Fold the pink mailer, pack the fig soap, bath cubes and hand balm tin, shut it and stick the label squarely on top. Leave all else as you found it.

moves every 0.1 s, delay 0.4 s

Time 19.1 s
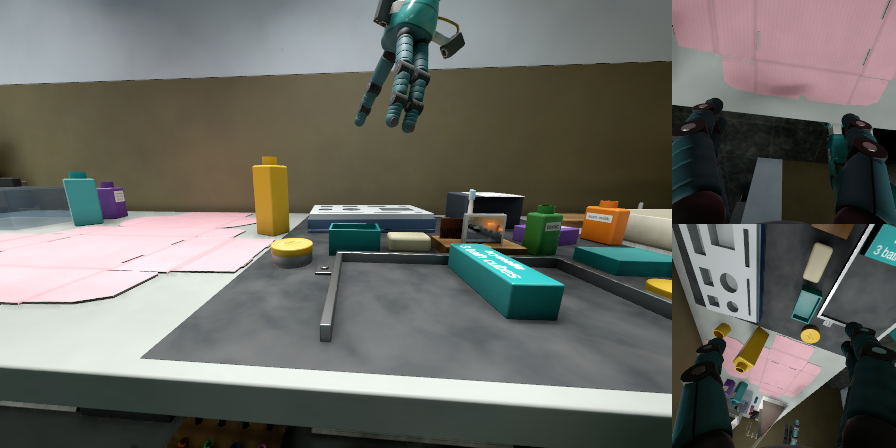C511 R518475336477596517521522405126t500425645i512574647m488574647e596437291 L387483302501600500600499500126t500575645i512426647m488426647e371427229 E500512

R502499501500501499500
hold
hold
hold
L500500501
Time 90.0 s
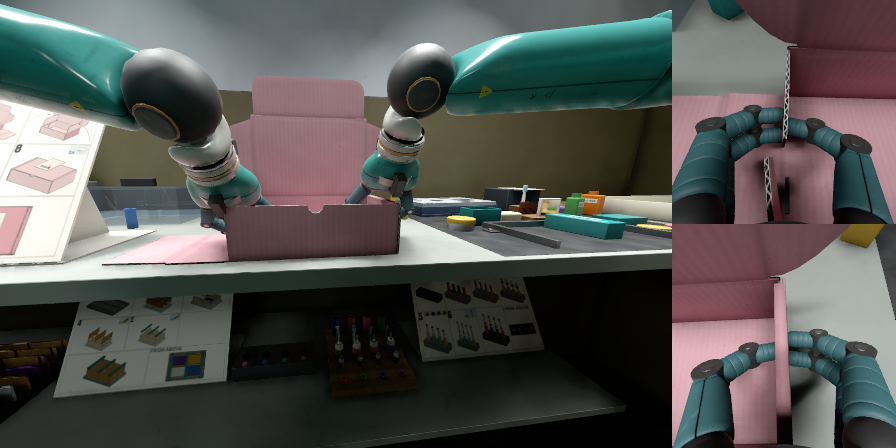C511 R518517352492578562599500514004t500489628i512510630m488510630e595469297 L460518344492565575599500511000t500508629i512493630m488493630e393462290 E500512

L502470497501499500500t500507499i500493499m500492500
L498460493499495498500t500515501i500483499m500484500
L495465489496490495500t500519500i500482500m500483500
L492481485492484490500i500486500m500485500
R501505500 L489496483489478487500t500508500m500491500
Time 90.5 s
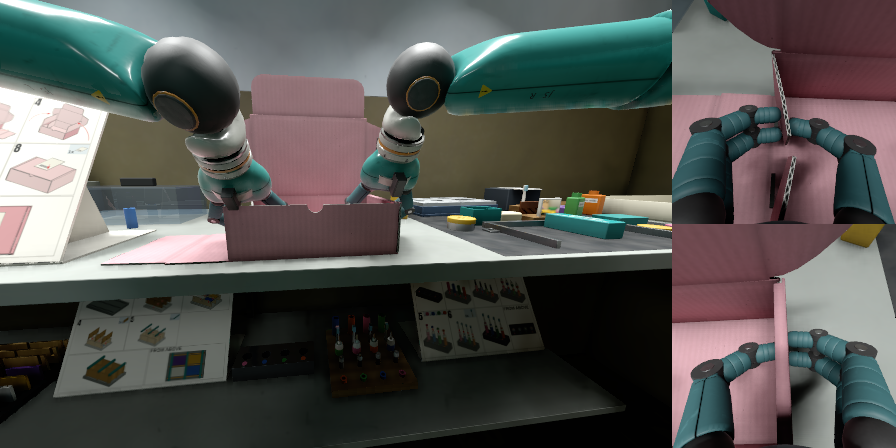C511 R518517351492578562599500513004t500489628i512510630m488510630e595469297 L464512343491566575599499513007t500513629i512488630m488489630e396459292 E500512

R508503505 L488502482488476486500e497497498
R516502510e504499497 L489503481488475485500e495496496
R522502513500501500500e513498493 L490503481488475485500
R523501513 L490502482488476485500
R523501515 L491500483488476485500
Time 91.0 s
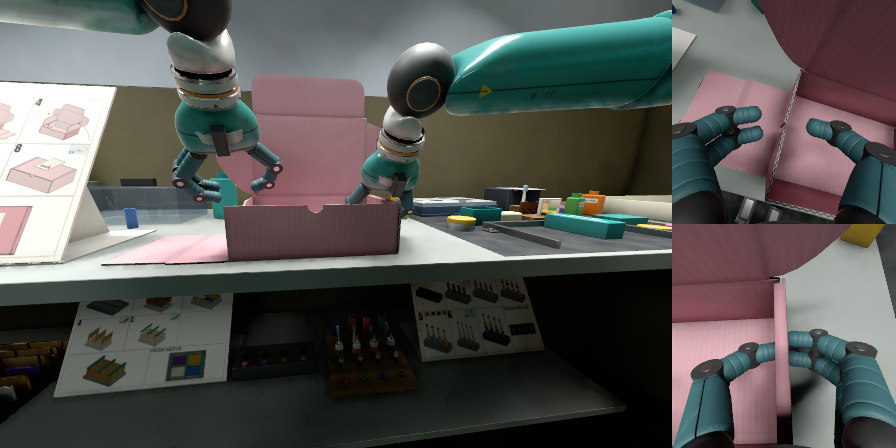C511 R519517352491579561599500514004t500488628i512510630m488510630e596469296 L459503334483579559588486545045t500532629i512470630m488470631e395454290 E500512

R523501515500501500500 L491501483487476485500
R523501514 L491501483487477486500
R522501513 L492500484488478486500
R513501508 L494500487491481488500
L495500491493485491500
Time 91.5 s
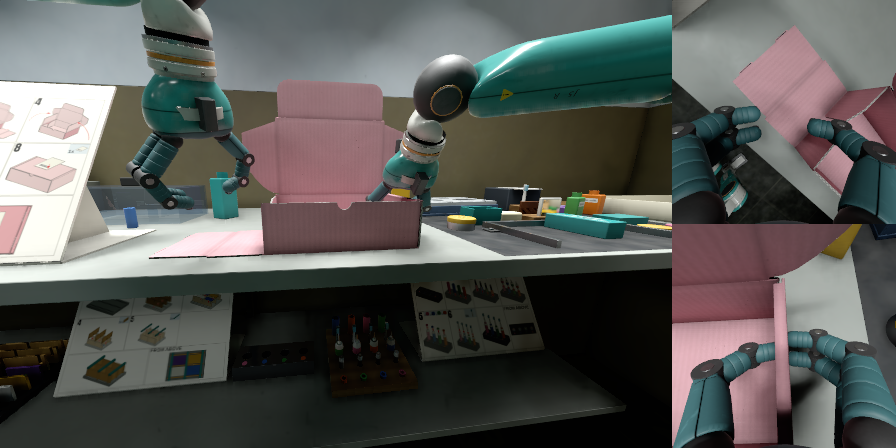C511 R530517359492579561599500513004t500488629i512510630m488510630e603467292 L454504323487594532553480582046t500532630i512469630m488469631e389453286 E500512

L497500496496492495500
L499500499
hold
hold
hold
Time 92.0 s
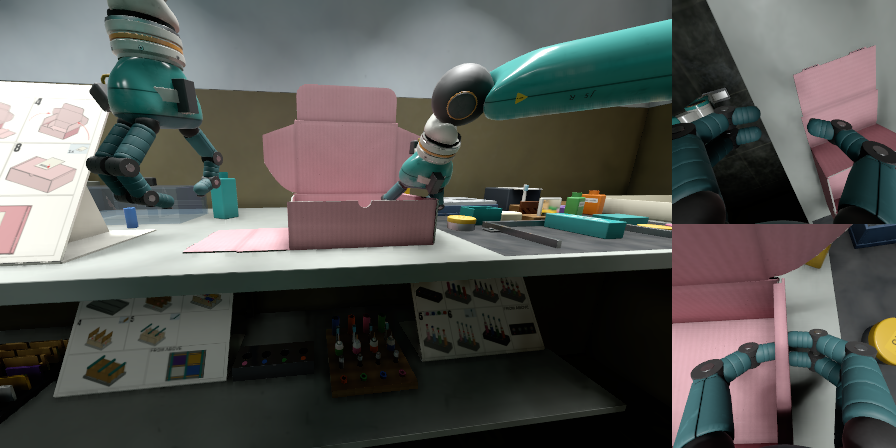C511 R536517363492579561599500512004t500488629i512510630m488510630e606467290 L451504317498599514522486597046t500532630i512469630m488469631e383454280 E500512

hold
hold
L500500499
hold
L500500500
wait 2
R500502500 L502502499496493499500
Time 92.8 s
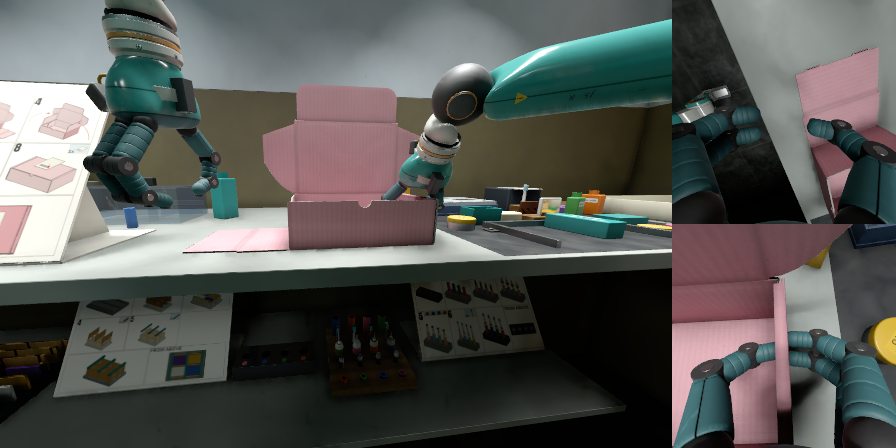C511 R536517363492579561599500512004t500488629i512510630m488510630e606467290 L451504316498599514522487597046t500532630i512469630m488469631e383454280 E500512

L504503499493486498500
L505504499491480497500
R500503500 L506505498490476495500e505502504
Ri500488492 L506506498488474495500e504502505
L506505500488473495500e505503505
R501503501499500503500 L506506501488473495500e501505502
R501502501499500506500 L505506502488473495500
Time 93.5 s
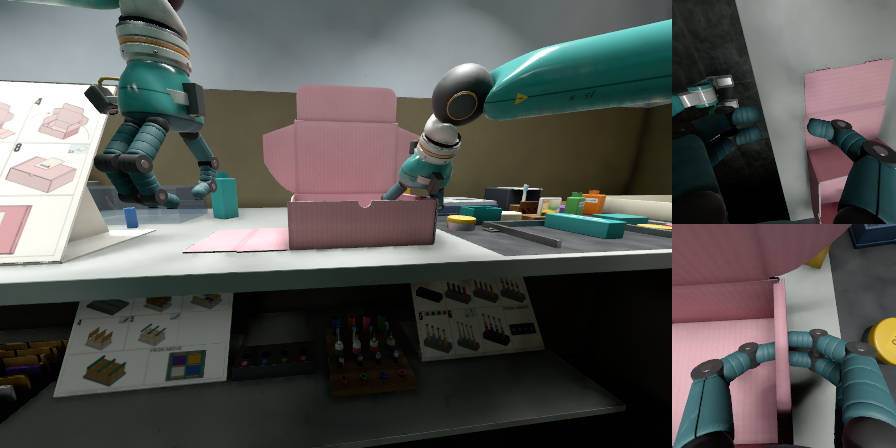C511 R536517363492578561599500512004t500488629i512510630m488510630e606467290 L453505316500600503498497600046t500532630i512469630m488469631e385455282 E500512

R502501501499500507500 L504507502488473495500
R502501501499500507500 L502508501489473494500
R502501500499500507500 L498510499490473493500
R502500500499500507500 L494513497491474493500
L493522497494480494500
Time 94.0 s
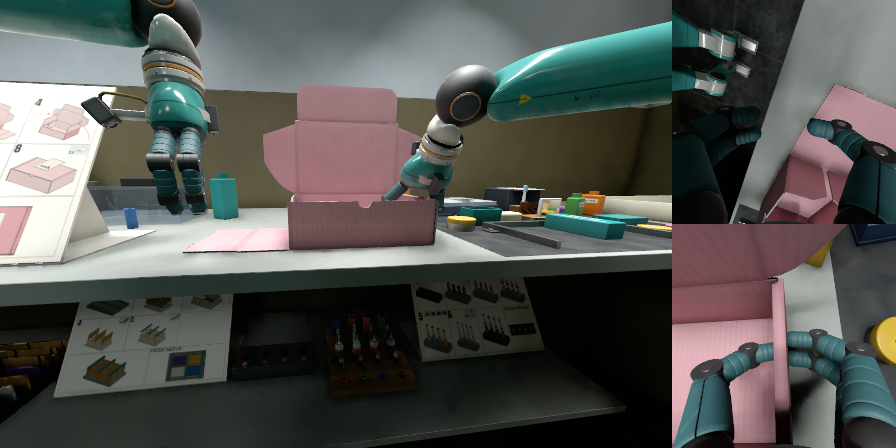C511 R536517363488579561599505512004t500488629i512509630m488510630e608468289 L456508315513598483451521584046t500532630i512469630m488469631e386458284 E500512

L494528498497488496500
L497520499499495498500
hold
L500501500500500500500
hold
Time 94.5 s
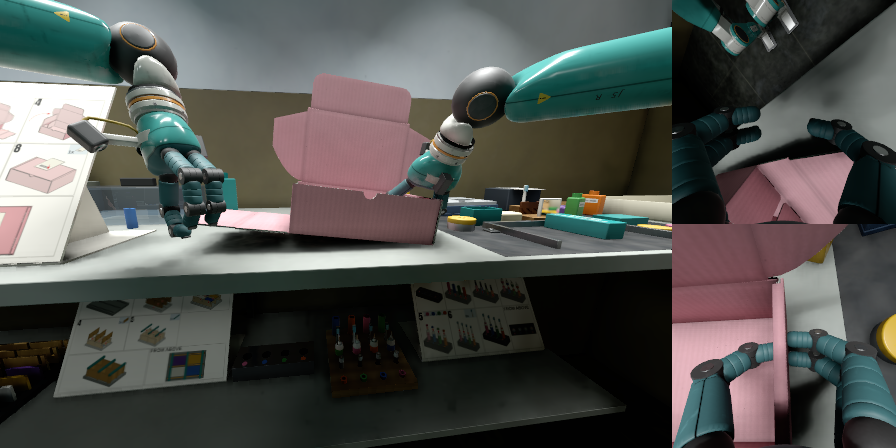C511 R537517363481578559598515512004t500488629i512509630m488510630e611468287 L455517314533592478424540551046t500532630i512469630m488469631e379463277 E500512

L500500502
L499500511
L497500521
L496500526
L497497524
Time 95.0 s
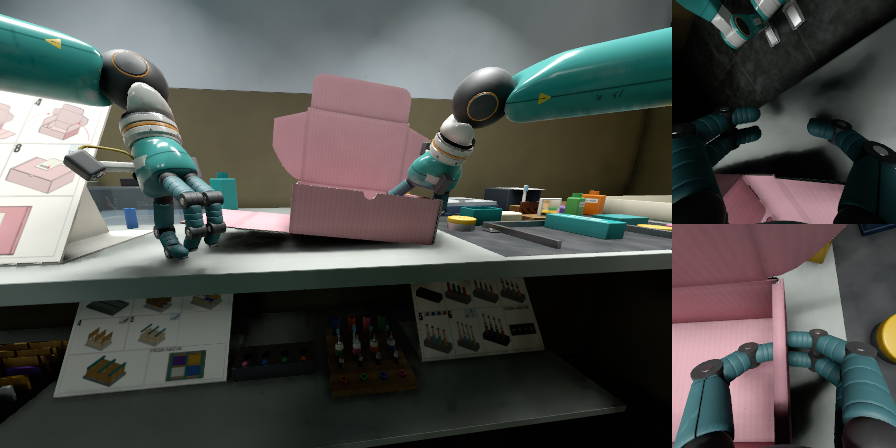C511 R537517363481578559598515512004t500488629i512509630m488510630e610468287 L454520314535591478423541549046t500532630i512469630m488469631e379463277 E500512

L502486516500500499500
L507474508499500499500e506489505
R499501500500500498500 L513467503501501501500
R498501500501500495500 L519466502503504504500
R498502500501500494500 L524468501506510507500
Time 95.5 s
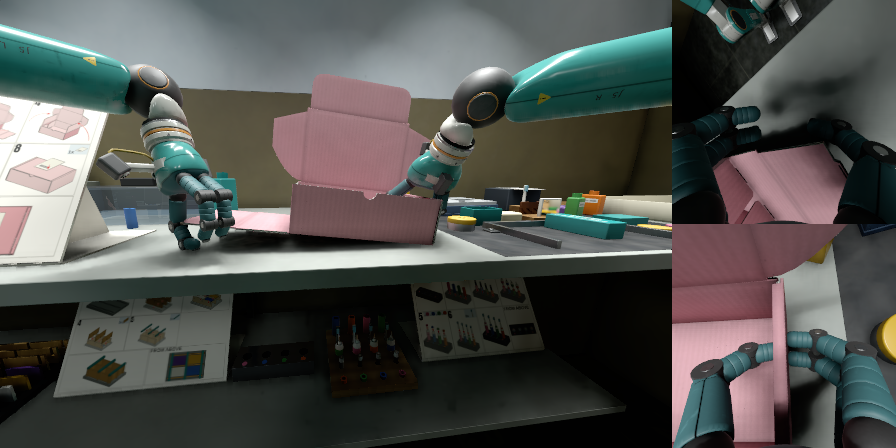C511 R537517363481578559598515512004t500488629i512509630m488510630e610468287 L453519325535591478423541549046t500532630i512469630m488469631e384464282 E500512

R498502500501500493500 L529472501508516510500
R498502499500500493500 L533477500508520510500t500499499
R498503499500500494500 L534482500509522509500
R499503500500500496500 L534486501510523508500
R499503499500500498500 L535491502510524507500t500499500
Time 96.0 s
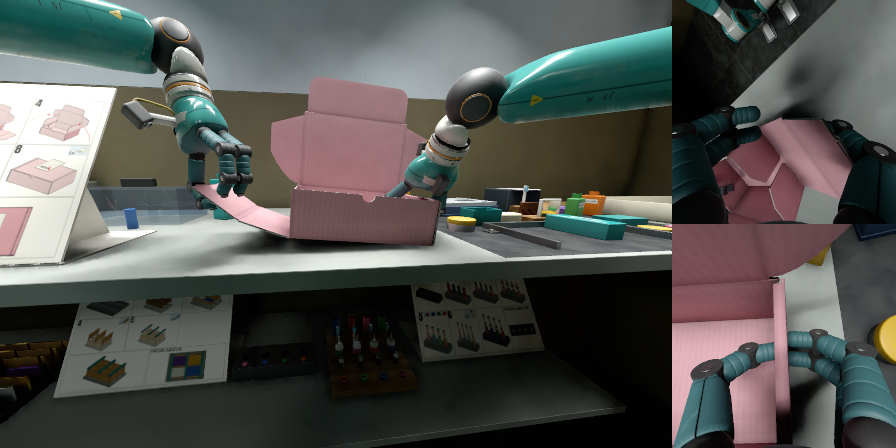C511 R537517363486578561599508512004t500488629i512510630m488510630e608468289 L462502326527594480426533559046t500533630i512469630m488469631e394456289 E500512

L534498502510526506500
L531504502511528505500t500499500
L523508502510530503500t500499500
L514510502508530501500
L506511503505531501500
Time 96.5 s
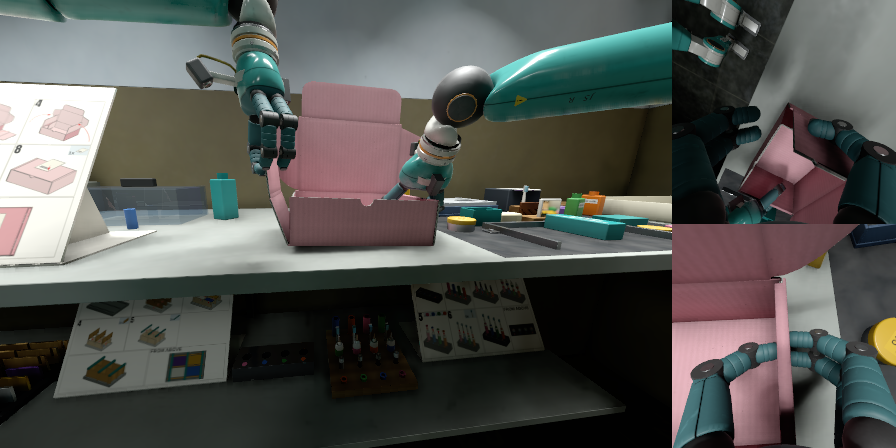C511 R536517363492579561599500512004t500488628i512510630m488510630e606468290 L480495327505599491455510589046t500532629i512469630m488469631e413451299 E500512

R499503500 L501510504502532501500e498503500
L498509505500532500500
L496507505498531501500
L495506507497531501500
L494506508497531502500t500501501
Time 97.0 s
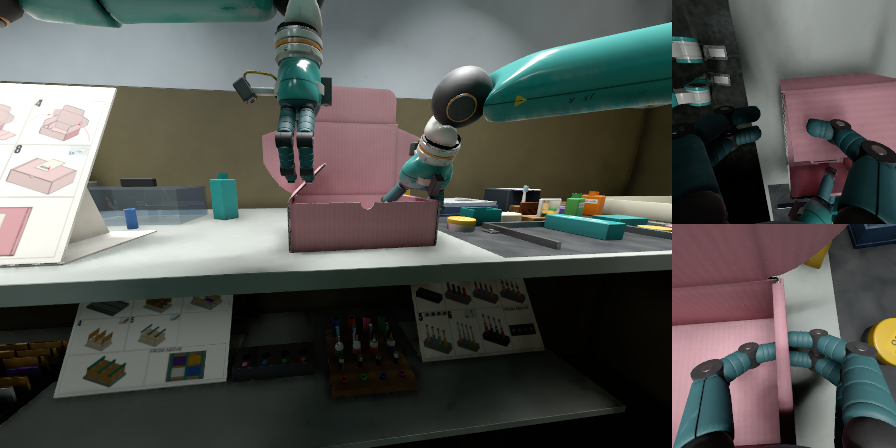C511 R537517363493579561599500512004t500488628i512510630m488510630e606468290 L488499329500600505510495599045t500531629i512469630m488469631e418452301 E500512

L494505508497527502500t500502501
L496504506498521501500
L498503504499511501500t500502501
L499502502t500502501
Lt500503501
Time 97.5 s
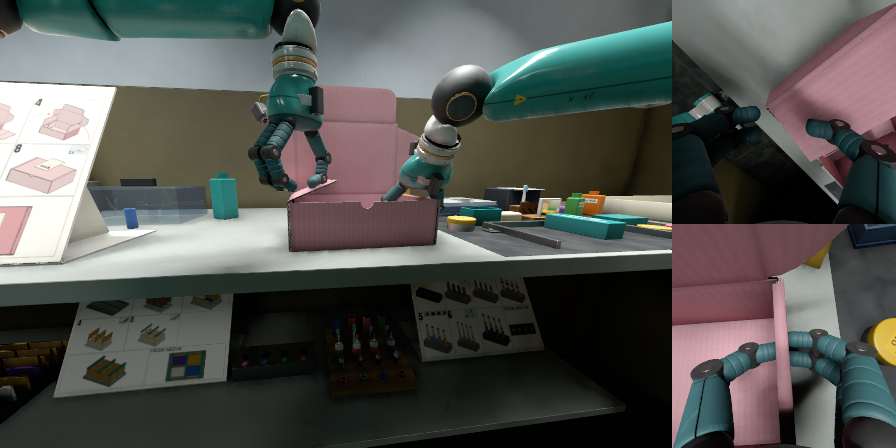C511 R536517363493579561599500512004t500488628i512510630m488510630e606468290 L486501332501600502563498578044t500531629i512469630m488469631e418455301 E500512

L499501501500500500500
hold
hold
L499502504502507501500t500502502
R499504500 L498503509505516501500
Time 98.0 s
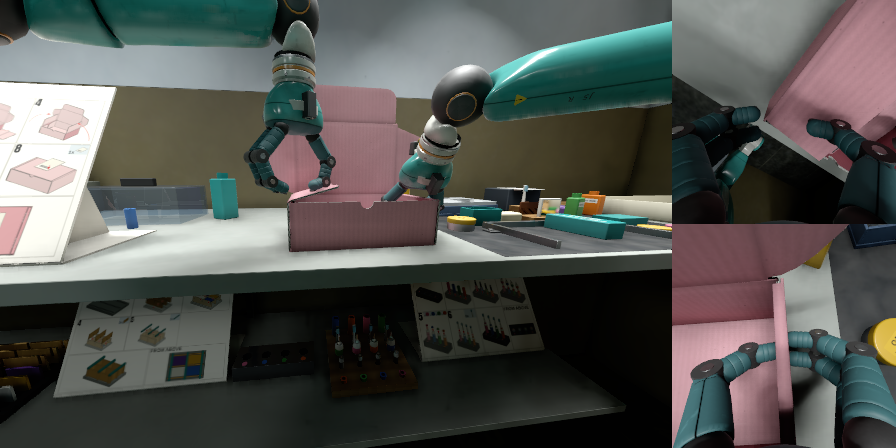C511 R536517363493579561599500512004t500488628i512510630m488510630e606468290 L485502333500600500573500568045t500532629i512469630m488469631e418455302 E500512

R499505500 L497504513507523501500
L497504515508527502500
R499506500 L497504516510527501500
L498505517513524498500
L499507517517514491500
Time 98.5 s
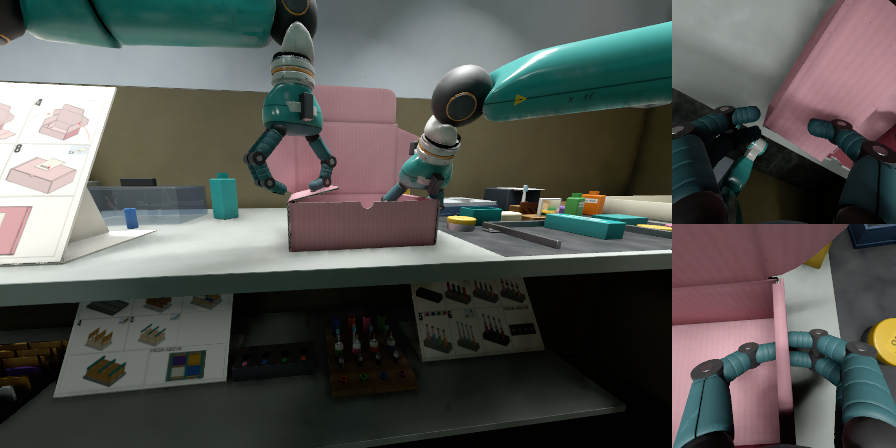C511 R536517363493579561599500512004t500488628i512510630m488510630e606468290 L484503336500600506583497555046t500533630i512469630m488469631e417456301 E500512

L500509516520504485500
L501509513519499485500t500500501
L501508511516498490500
Rt500512493m500487493 L501509512512498501500
L500511512509497511500
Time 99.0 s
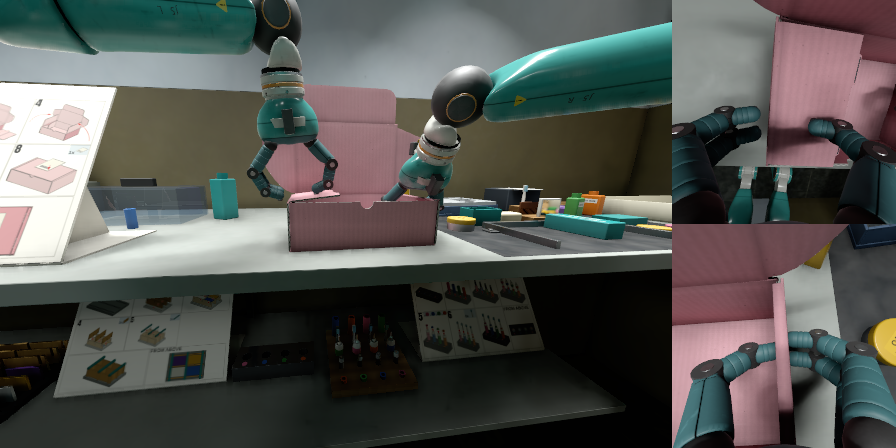C511 R536517363492578562599500512004t500488628i512510630m488510630e606468290 L484505345513595529597482517047t500533630i512469630m488469631e406460298 E500512

L501514511505497516500t500499501
L500516509502499517500t500497500i500502500m500502500
L498517506499499517500t500497499m500503499
L497517504498499516500i500502500e525496509
L496513503499500515500t500496498i500504499m500504499
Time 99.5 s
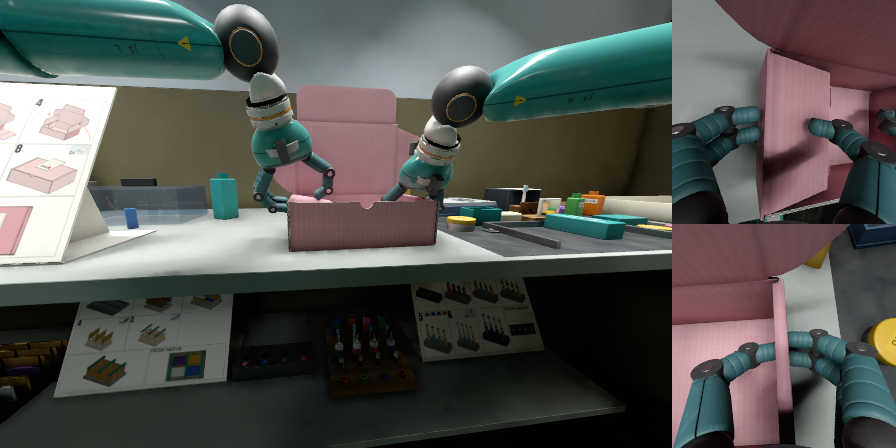C511 R536517363492579561599500512004t500488628i512510630m488510630e606468291 L484510352512585552596477514047t500533631i512469630m488469630e407463298 E500512

L494509502500500512500
L494506501501500507500m500503500
L494503501502500502500t500498500i500502500
L494501501502500499500t500498500i500502500m500502500
L495500501503500498500t500497500
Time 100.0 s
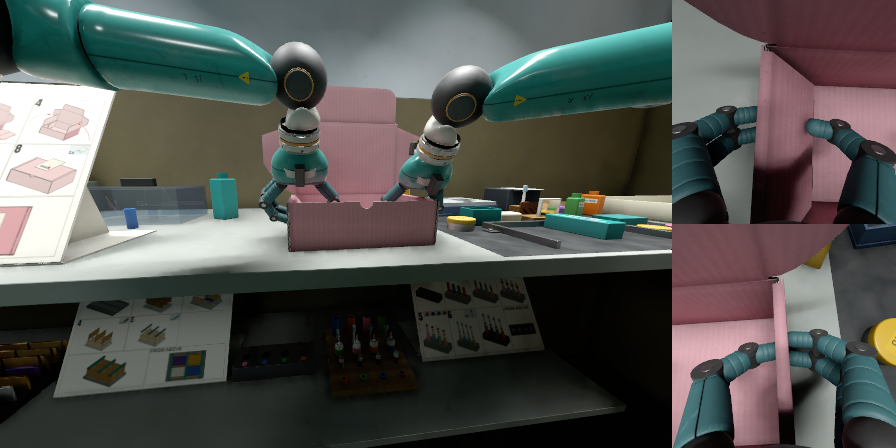C511 R536517363492578561599500512004t500488628i512510630m488510630e606468290 L482517354487585551599506514040t500530629i512473630m488473630e419462302 E500512

L496500501503500497500i500502500m500502500
L496500500503500497500t500496499
L496500500504500497500t500496499i500502500m500502500
L496500501504500497500t500495499i500502500m500502500
L497501501502500498500t500494498i500503500m500503500
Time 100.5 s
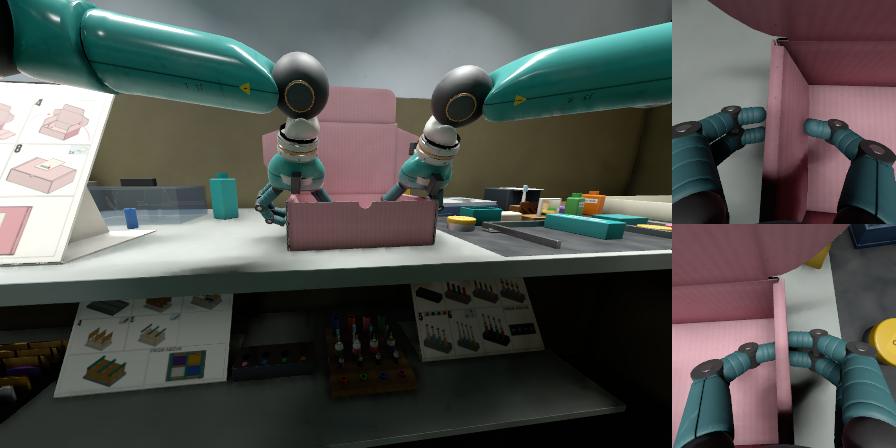C511 R536517363492578561599500512004t500488628i512510630m488510630e606468290 L480518354486582555599507515036t500529629i512476629m488476629e416462302 E500512

R501506500 Lt500493498i500503500m500503500
Lt500492497i500503499m500503499
L498500500500500500500t500491497i500503499m500503499
Lt500491497i500504499m500504499
Lt500492497
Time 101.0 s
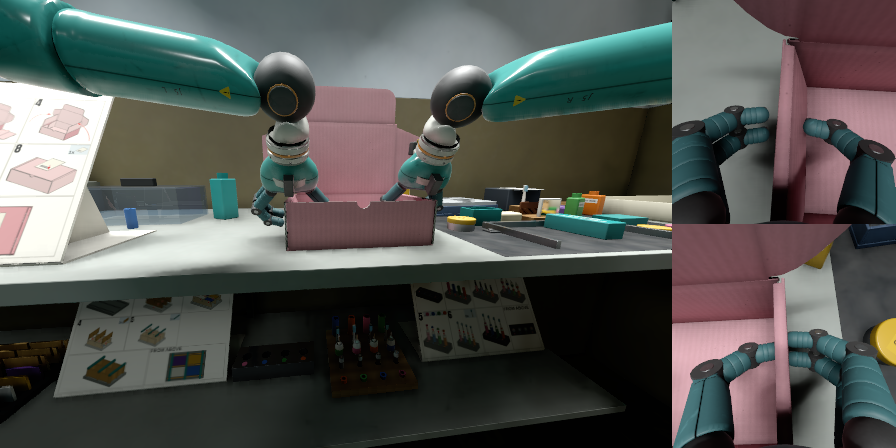C511 R536517363492578561599500512004t500488628i512510630m488509630e605468291 L478518354490580559599502515031t500527630i512479629m488479629e413463300 E500512

L498501501t500491496i500504499m500504499
Lt500490496i500504499m500504499
Lt500490496i500504500m500504500
Lt500489495i500504499m500504499
Lt500488495i500505499m500505499
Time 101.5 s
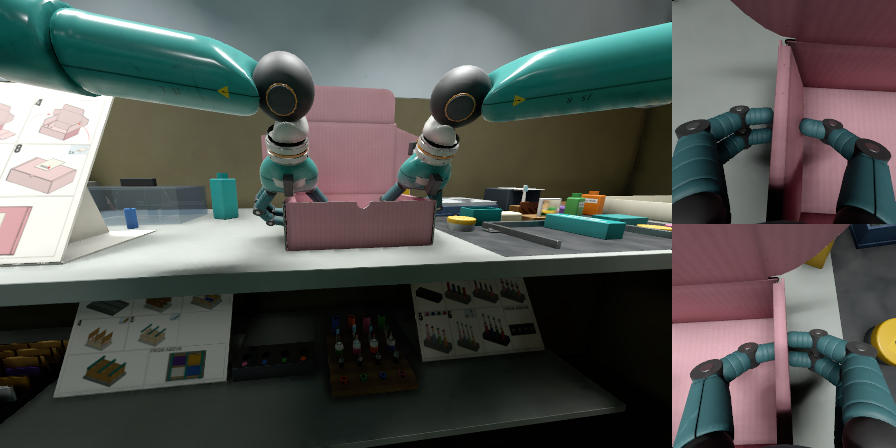C511 R536517363492578561599500513004t500488628i512509630m488509630e605468291 L479518354490580559599501515023t500524629i512483628m488484628e412463300 E500512

Lt500487494i500506498m500506498
hold
Lt500486493i500507497m500507497
Lt500489495i500505498m500505498
L499503501497500499500t500496498i500502499m500502499
L502504500494500497500t500501500i500499500m500499500
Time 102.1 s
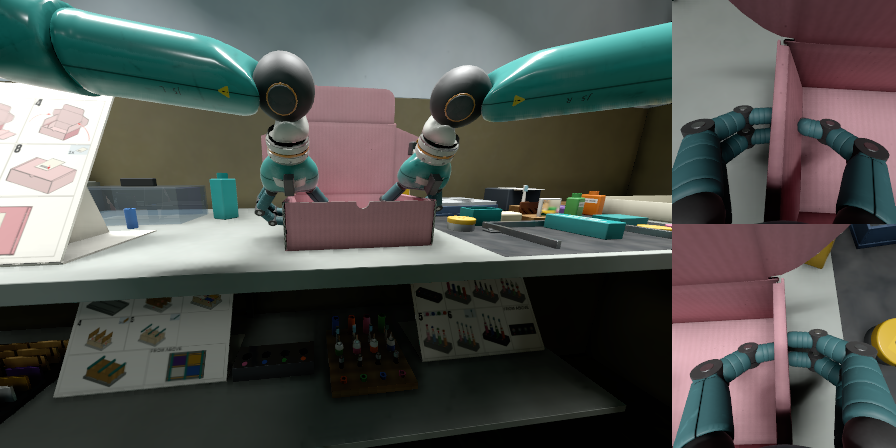C511 R536517363492578561599500513004t500488628i512509630m488509630e605468291 L479517354490580559599501514019t500522630i512486629m488486629e412463300 E500512

L504505500493500496500t500502500i500498500m500498500
L506506499493500496500t500501500i500499500m500500499
L507505499494500495500t500502500i500499500m500499500
L507504499494500496500t500503500i500497500m500498500
L505503500497501500500t500504500
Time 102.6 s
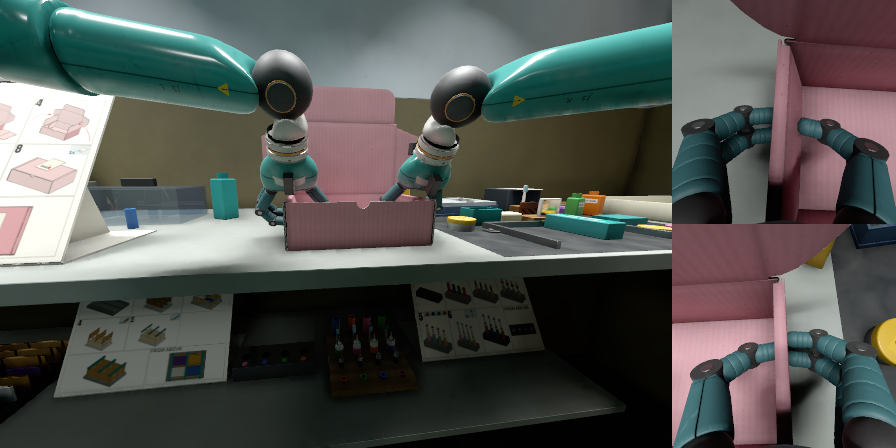C511 R536517363492578561599500512004t500488628i512509630m488509630e606468291 L479518354493583555599499515021t500522630i512485629m488485629e412464300 E500512

L503501500500501503500t500501499i500501499m500502499
L500501501501500505500t500495499i500499501m500500501
L499500501501500506500t500491498i500502500m500502500
L499499501501500507500t500487496i500506498m500506498
L498499501501500507500t500485493i500511495m500511495
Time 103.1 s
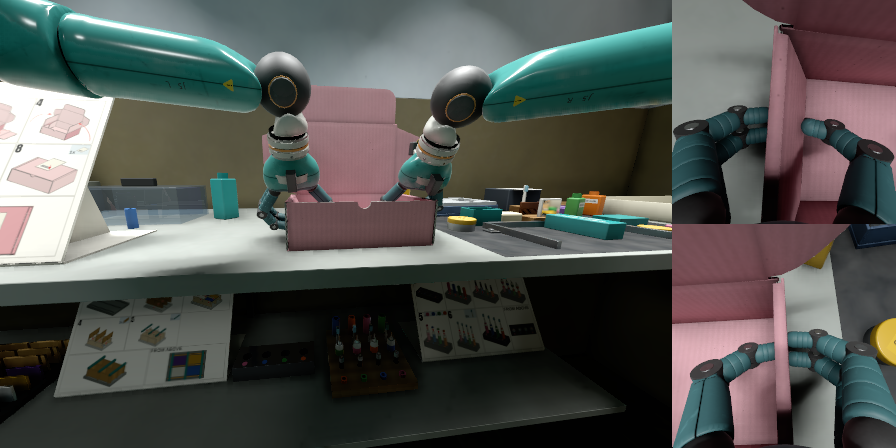C511 R536517363492578561599500512004t500488628i512509630m488509630e606468291 L481519353496588548599496514031t500527630i512479630m488479630e413464301 E500512

L497499501502500506500t500485492i500512494m500512494
L497500501502500506500t500486493i500512494
L497501500i500512495m500511495
Lt500487495i500512495
Lm500510496
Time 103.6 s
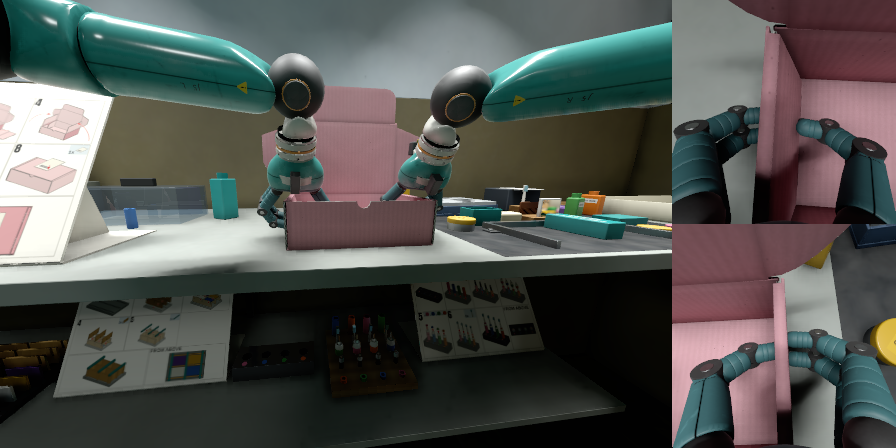C511 R536517363492578561599500512004t500488628i512509630m488509630e605468291 L480519353487586550599507514022t500521629i512481630m488481630e417463302 E500512

Li500511495
L501500501500500501500t500490495i500511495m500510496
Lt500490496i500511495
L502499501i500511495m500509496
L501498501t500491496m500510496
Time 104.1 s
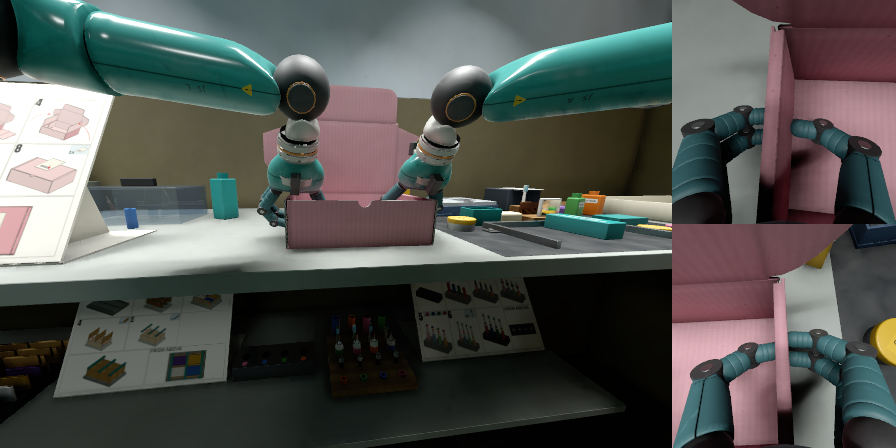C511 R536517363492579561599500512004t500488628i512509630m488509630e606468290 L479519353483584551598510515010t500513627i512486628m488487628e417462302 E500512

L501498501t500490495i500512494
Li500512494m500511496
Lt500489494m500511495
hold
Lt500490494m500510494
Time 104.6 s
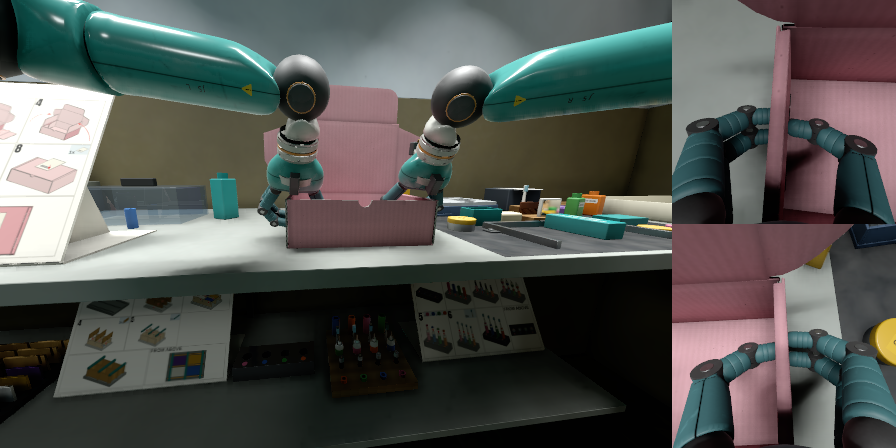C511 R536517363492578561599500512004t500488628i512509630m488509630e606468290 L479519354483584551598511515005t500511628i512489629m488489628e417462302 E500512

L501500501505501500500t500491496i500511494m500509495
L501500502511502501500t500492497i500510495m500508496
L500500503513502501500t500493497
L500500503513502501500i500509494m500507497
L499501503513502502500t500494496m500506497
L499500503513502502500
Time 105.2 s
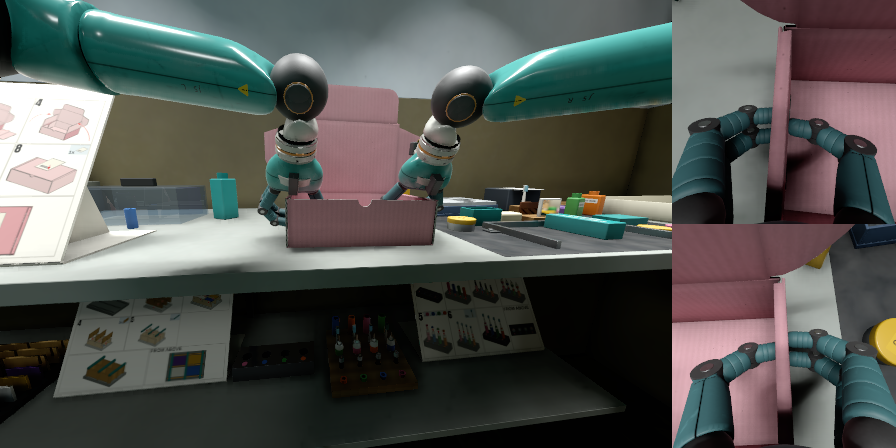C511 R536517363492578561599500512004t500488628i512510630m488509630e606468290 L479518354484580558598510514004t500511629i512489630m488490629e416463302 E500512

L500500502510502501500t500493496
hold
Lt500494496
Lm500505498
Lt500495497i500507495m500504498
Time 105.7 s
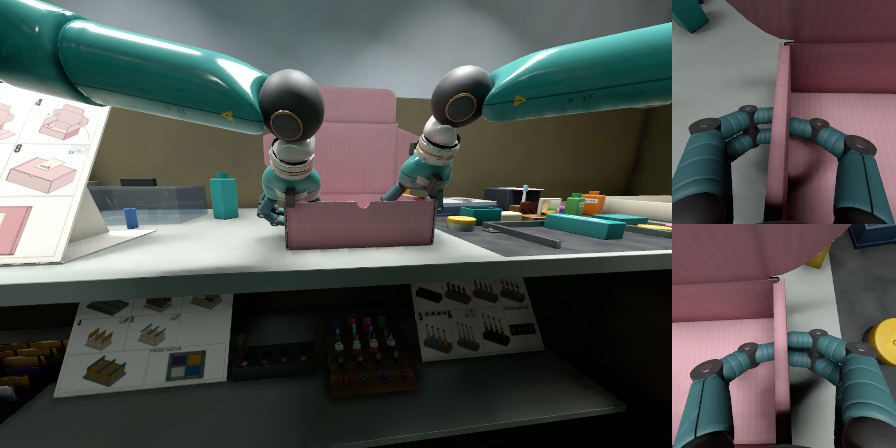C511 R536517363492578562599500512004t500488628i512509630m488509630e606468291 L478517355484568572599509513005t500512630i512489630m488490629e415464301 E500512

L500504500t500498499i500502498m500501499
L500506500t500501500i500499500m500499500
L499509500t500502500i500498500m500498500
L499511500t500504500i500497500m500497500
L498513499504501501500t500505500i500497500m500496500
L498515499t500512501i500489500m500488500
L497517500t500510501i500488500m500489501
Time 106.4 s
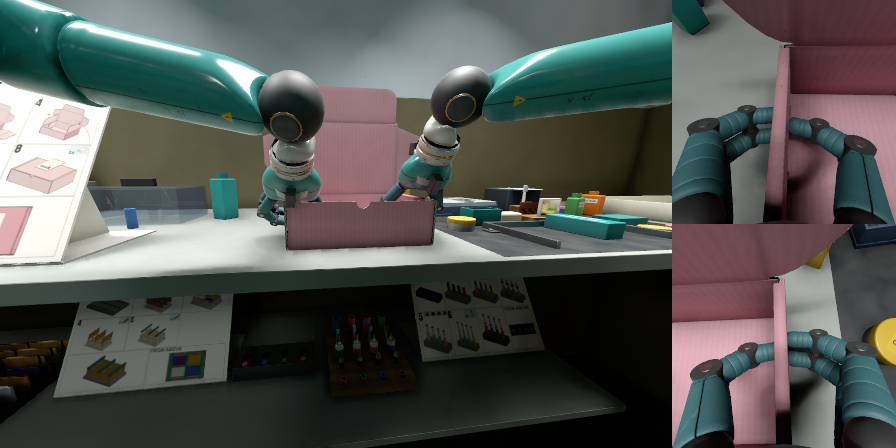C511 R536517363492578562599500512004t500488628i512509630m488509630e606468291 L478517356484568572599509513007t500512630i512487630m488489630e415464301 E500512

L496518500505500501500i500493500m500493501
L496518500t500502499i500498500
Li500501500
hold
hold
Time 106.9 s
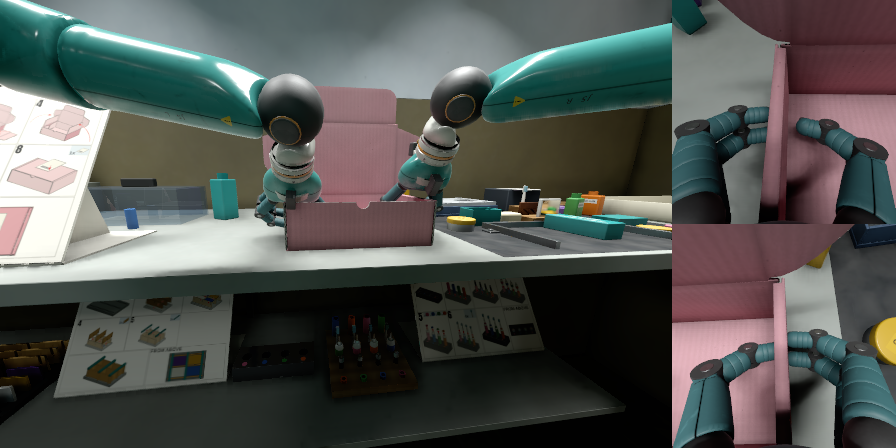C511 R536517363492578562599500512004t500488628i512509630m488509630e605468291 L479518356485568572599508512030t500524630i512476630m488478630e415465302 E500512

hold
hold
L494499503501502499500t500496500i500504500m500504500
L495490505498502497500t500495500i500505500m500505500e488489496
L497487506495502493500m500505500
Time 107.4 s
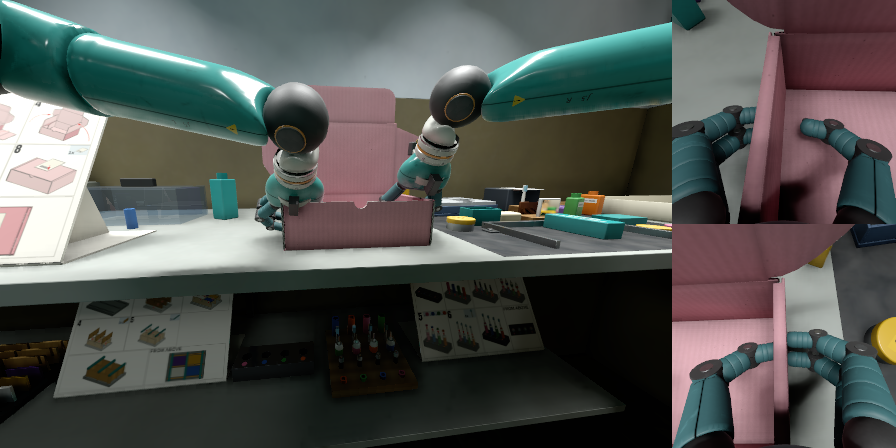C511 R536517363492579561599500512004t500488628i512509629m488509630e605468291 L479520355483567573599509514031t500525629i512476630m488477630e416466302 E500512

L500492503491502492500t500501500i500501500m500501500
Ri500489494m500488493 L501496502491502494500t500501500i500499500m500498500
L501498502494501496500
L501500501497500497500
L501501500499500499500i500499500
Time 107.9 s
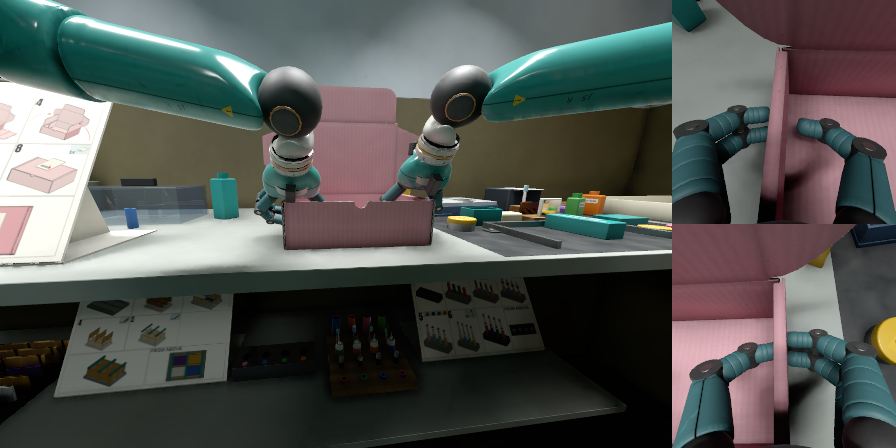C511 R536517363492579561599500512004t500488628i512509629m488509630e606468291 L478516357488573567599504513022t500521629i512481630m488481630e413462300 E500512

hold
hold
hold
R502505500t500510495i500492496m500491495 L501486492
R502504500t500503499i500497499m500497499 L501471483
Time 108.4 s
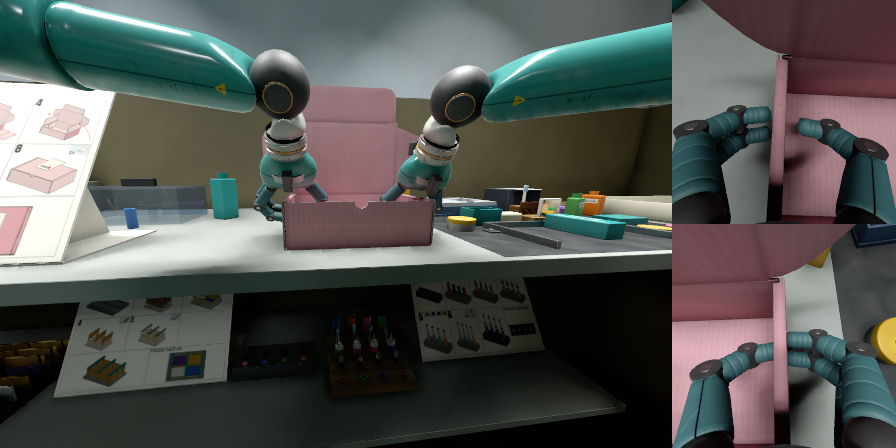C511 R536517363492579561599500512004t500488628i512509629m488509630e606468291 L479516357493579561599500511025t500522629i512479630m488479631e412462300 E500512

R502502500t500499500i500501500m500501500 L499464476499499499500
R502499499t500498500i500502500m500502500 L495464471497497498500
R502494496t500497500i500504500m500504500 L486468464493494496500
R502486493t500496500i500504500m500504500 L476472458490491494500e475479483
R502473486t500489500i500511500m500512500e506483495 L471474455489490493500
R502465478499501501500t500492500 L471475454489490493500
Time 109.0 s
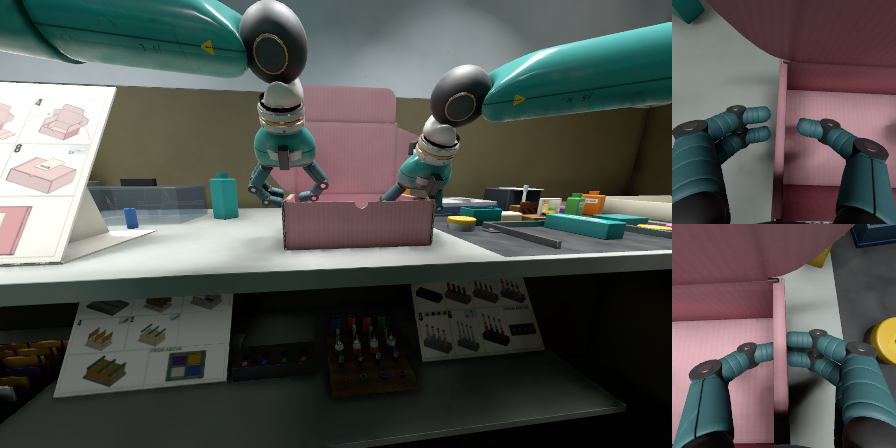C511 R536517363492579561599500512007t500486629i512510630m488510630e606468290 L478503348493579561599499512026t500522629i512479630m488479631e408454298 E500512

R505463466496506502500t500495501i500508501 L471475455489490493500
R508467455492511504500 L470477455488489494500
R510469449489515506500 L471476455489489493500
R512471445487517506500 L473477457489490493500
R512472443487518506500e510476485 L477480464490492495500
